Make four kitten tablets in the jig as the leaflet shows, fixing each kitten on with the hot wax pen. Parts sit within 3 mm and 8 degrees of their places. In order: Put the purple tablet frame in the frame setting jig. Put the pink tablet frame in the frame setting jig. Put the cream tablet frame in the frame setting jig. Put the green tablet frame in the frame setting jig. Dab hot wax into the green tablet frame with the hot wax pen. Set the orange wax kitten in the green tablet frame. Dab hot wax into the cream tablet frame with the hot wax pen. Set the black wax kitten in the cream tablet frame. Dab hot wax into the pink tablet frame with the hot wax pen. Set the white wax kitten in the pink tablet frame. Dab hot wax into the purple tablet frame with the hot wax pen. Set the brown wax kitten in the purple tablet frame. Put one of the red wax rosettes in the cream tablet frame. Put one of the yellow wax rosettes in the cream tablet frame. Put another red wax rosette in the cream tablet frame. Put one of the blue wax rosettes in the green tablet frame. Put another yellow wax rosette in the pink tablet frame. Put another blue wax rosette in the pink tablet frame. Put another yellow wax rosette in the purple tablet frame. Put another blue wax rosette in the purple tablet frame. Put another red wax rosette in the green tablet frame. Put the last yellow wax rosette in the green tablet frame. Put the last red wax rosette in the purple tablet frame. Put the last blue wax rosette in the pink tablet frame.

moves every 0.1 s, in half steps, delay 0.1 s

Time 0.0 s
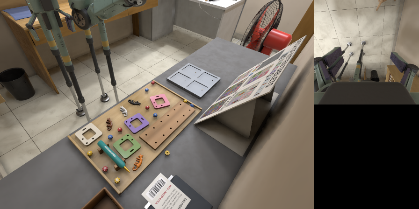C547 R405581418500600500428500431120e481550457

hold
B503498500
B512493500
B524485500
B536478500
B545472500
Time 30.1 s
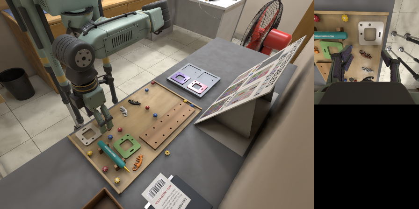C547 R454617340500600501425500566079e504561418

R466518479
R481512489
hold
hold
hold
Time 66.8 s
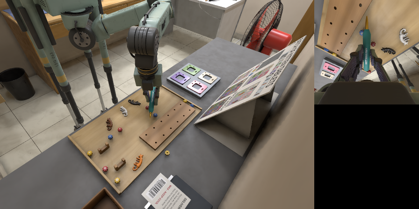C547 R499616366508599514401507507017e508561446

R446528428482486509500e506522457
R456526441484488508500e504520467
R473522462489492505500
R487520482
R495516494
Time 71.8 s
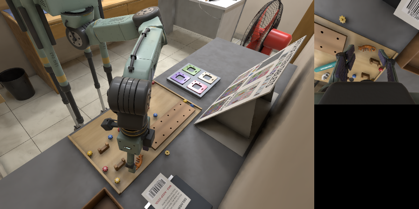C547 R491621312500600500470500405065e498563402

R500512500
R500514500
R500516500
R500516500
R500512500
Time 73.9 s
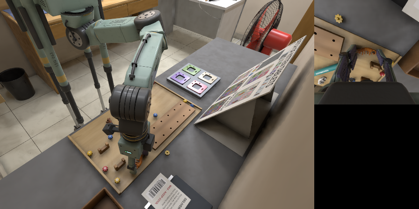C547 R491626312500600500469500405055e498565402

R504484509500504500500
R510482522500510500500
R521480545500522500500e518486547
R533482569500534500500e525482570
R539484586500540500500e529488584
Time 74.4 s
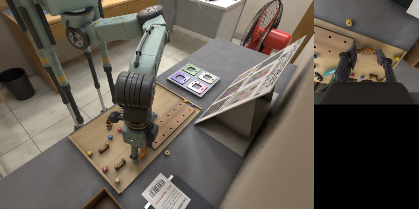C547 R494621319500600500458500409055e500563407

R543486595503544501500e529498593
R547486599503548501500e524500597
R548488601503550501500e520504597
R548488601501550502500e513504598
R545488600501548502500e508506596
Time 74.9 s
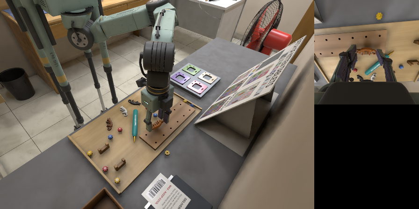C547 R506618344500600499424500434055e507561432

R546490602503548501500e503510596
R546492598502548499500e499514591
R548496601502548499500e495518591
R548496601502548499500e491522588
R549498603503550501500e486520586
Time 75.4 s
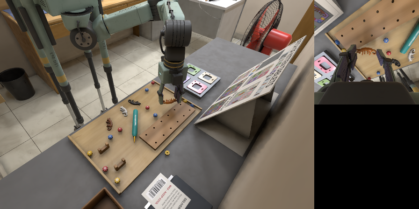C547 R519615371500600499404500474055e508565458

R547500599501548502500e481520582
R545504600500548500500e478522579
R545506600502548499500e477526573
R549508603502550499500e474524570
R548508601502550499500e471520565
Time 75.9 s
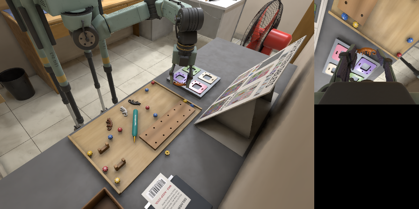C547 R531616398500600500402500518055e503571480

R547510599502550499500e463496562
R545512598500548500500e464496555
R543510590500544500500e470510548
R540512583500540500500e476516538
R528508560502528499500
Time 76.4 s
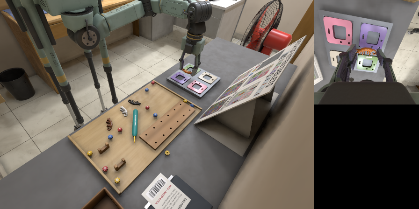C547 R543619424500600499418500558055e494574496

R516504539502518499500
R507502514
hold
R500500500
hold
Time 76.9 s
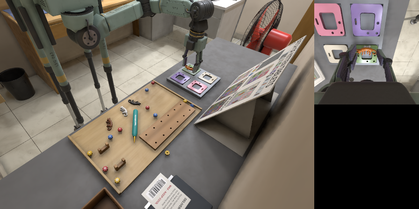C547 R546620431500600500425500567055e491576500

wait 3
R500502500
R500506500
R500510500
R500512500500498500500
R500512500
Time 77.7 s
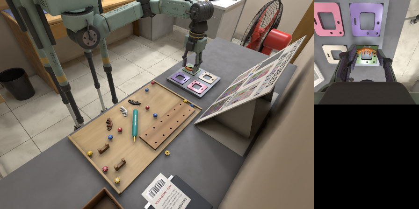C547 R546621431500600500425500566055e491576500

R500510500
R500508500
R500508500
R500506500
R500504500
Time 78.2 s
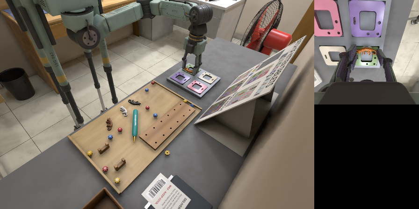C547 R546624431500600500425500566055e491578501

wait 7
R500502500
R500500500
R500498500
hold
R499496498
hold
hold
hold
hold
hold
hold
R500500500
hold
R500502500
R500504500
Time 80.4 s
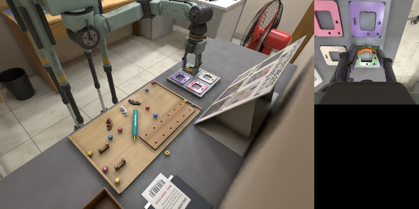C547 R546623431500600500425500566055e491578501

hold
R500502500500500500510
R500500500500500500509
hold
hold
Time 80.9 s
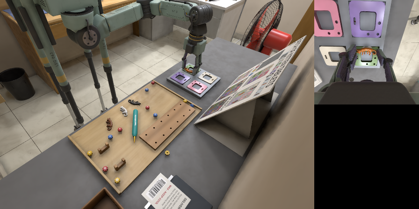C547 R546624431500600500425500566058e491578501

hold
R500498500
R500494500
R500488500
R499482498
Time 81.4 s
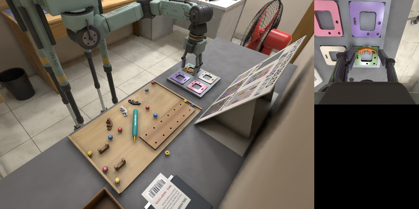C547 R546623431500600500425500566064e491578501

R495480494500498500500
R488482484500496500464e503484492
R474482464500490500500e504480489
R460482444500484500500e510478480
R448484427500480500500e516478473
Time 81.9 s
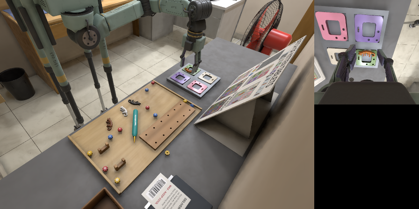C547 R542618425500600500421500562054e492574499

R442484419500478500500e519478466
R436486413500478500500e522476458
R436488413500478500500e522476454
R437492415498478501500e522476449
R436494413499476503500e524478444
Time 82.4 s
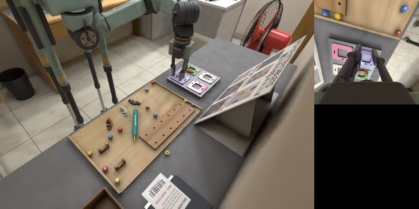C547 R526614403501600500411501545028e497568489

R437498415499476503500e524478438
R437500415498476501500e522478434
R437502415500478500500e520478431
R436506413500478500500e518478425
R437512415498476501500e516484422
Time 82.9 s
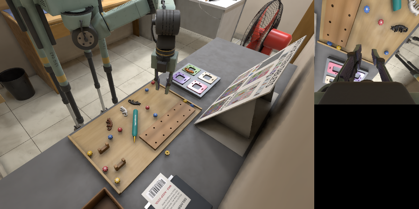C547 R509614380500600501403500524028e503561472

R441512417498476501500e519504420
R437514415498478501500e522520412
R437518415498478501500
R443518421498478501500
R450514433500482500500
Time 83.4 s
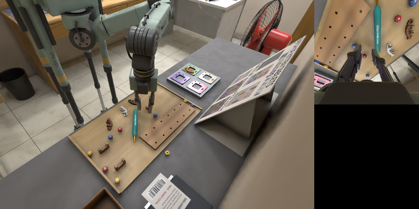C547 R493618358500600500400500504028e508562449

R463512451500486500500
R479508470497492499500e497496470
R492504488e498494490
hold
R500500500500500500500
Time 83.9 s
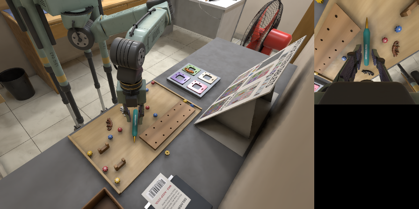C547 R486620348500600500400500495028e507561436

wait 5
R500502500
R500504500
R501508502
R501512502
R501516502
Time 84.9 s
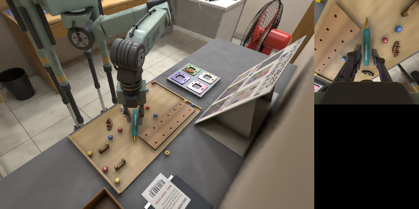C547 R486621348500600500400500495028e508561436

R500518500
R500520500
R500516500
R500510500
hold
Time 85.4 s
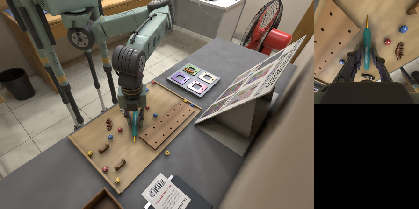C547 R486626348500600500400500495028e508564436

hold
R500500500500500500481
hold
hold
hold
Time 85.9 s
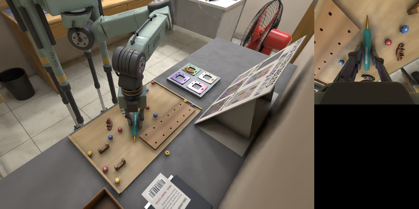C547 R486626348500600500400500495021e508564436

hold
hold
hold
hold
R500496500
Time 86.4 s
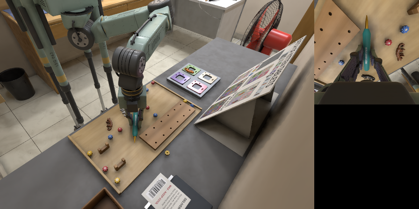C547 R486626348500600500400500495018e508564436

R500494500
R500490500
R500486500
R504482505502502499500
R513480514504504498500e496486511
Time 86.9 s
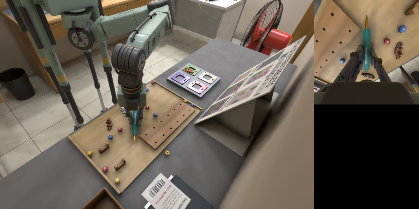C547 R486624349500600500400500495017e508563436

R532480529507506497500e495482522
R548476546511510495500e494482529
R563474559516512492500e493478537
R572472568517514490500
R573474569520516491500
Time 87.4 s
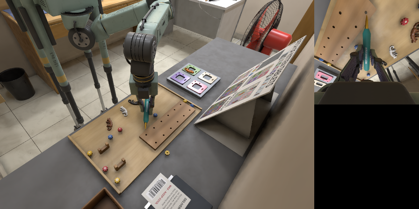C547 R498617360505599509400505503017e507559443

R576474572520516491500e491482537
R576476570520516491500e489480536
R574478571521516492500e489482534
R574482571523516492500e490484529
R579482573523516492500e490486529
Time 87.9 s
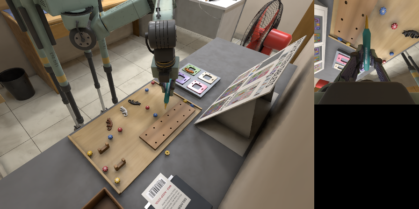C547 R518611379515596525403510520017e505555453

R576486572521516492500e490490529
R577488574522514494500e491490527
R576492572523514493500e491490524
R577494574523516493500e492492521
R577496574524516495500e492494521
